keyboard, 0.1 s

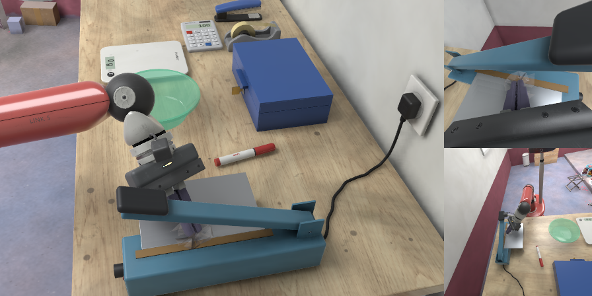R -36 576 423, 44 70 -56, -79 0 -61, 2. Camera 1443, 1 69 72, 100 -2 0

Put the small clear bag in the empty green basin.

> r1 s1 x1
